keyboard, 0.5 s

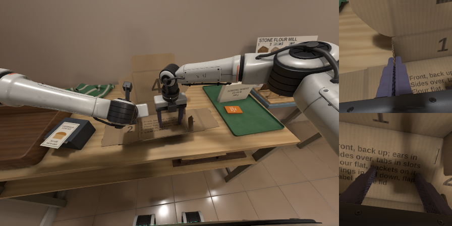R 3 445 360, 0 100 0, 98 0 20, 84. L -163 397 389, -14 71 69, 98 1 19, 2. Base. Head -3 46. Camera 459, 0 72 70, 100 0 0

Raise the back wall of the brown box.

L> d4 f8 s14 i11 j2
